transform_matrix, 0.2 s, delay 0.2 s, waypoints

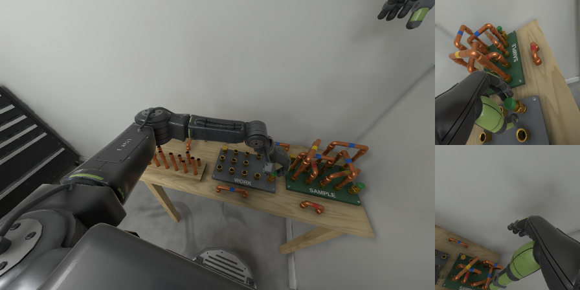R 551 -182 522, 0 0 -100, 100 -4 0, 96, tips 15 -12 123, 21 106 124, 4 106 125, -13 107 122, -28 104 102. L 456 -83 67, -1 1 -100, -37 93 1, 32, tips 15 -23 124, 24 -70 125, 6 -70 125, -10 -40 66, -21 -39 59. Base. Camera 99 25 559, 64 22 -74, 32 -95 0
right matrix: 0.037 0.999 -0.005 0.551 0.999 -0.037 -0.002 -0.182 -0.002 -0.005 -1.000 0.522; gripper: 0.096; thumb: 0.015 -0.012 0.123; index: 0.021 0.106 0.124; middle: 0.004 0.106 0.125; ring: -0.013 0.107 0.122; little: -0.028 0.104 0.102
left matrix: -0.929 -0.371 -0.006 0.456 -0.371 0.929 0.009 -0.083 0.002 0.010 -1.000 0.067; gripper: 0.032; thumb: 0.015 -0.023 0.124; index: 0.024 -0.070 0.125; middle: 0.006 -0.070 0.125; ring: -0.010 -0.040 0.066; little: -0.021 -0.039 0.059
base: 0.000 0.000 0.000

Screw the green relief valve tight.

right matrix: 0.037 0.999 -0.005 0.552 0.999 -0.037 -0.003 -0.182 -0.003 -0.005 -1.000 0.522
left matrix: -0.456 -0.890 0.000 0.456 -0.890 0.456 0.009 -0.083 -0.008 0.004 -1.000 0.067
